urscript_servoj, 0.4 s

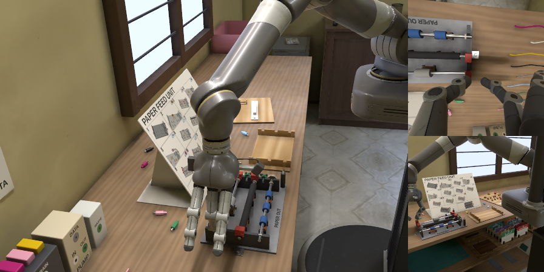R joints -46 56 22 71 -35 61 -44, 415 606 92, -1 9 -100, -11 99 9, 20, tips 0 -22 176, 30 122 159, 0 20 178, -30 124 157. Torso joints 782. Base. Camera 146 1275 686, 35 -81 -46, -93 -37 -6
servoj([-0.8022, 0.9805, 0.3763, 1.2375, -0.6082, 1.0623, -0.7624])
rq_move(222)
set_thumb([0.000, -0.022, 0.176])
set_index([0.030, 0.122, 0.159])
set_middle([0.000, 0.020, 0.178])
set_ring([-0.030, 0.124, 0.157])
set_torso([0.782])
set_base([0.000, 0.000, 0.0000])

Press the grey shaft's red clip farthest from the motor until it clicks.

servoj([-0.8063, 1.0134, 0.3737, 1.2316, -0.6045, 1.0157, -0.7421])
rq_move(223)
set_index([0.030, 0.125, 0.156])
set_ring([-0.030, 0.125, 0.156])
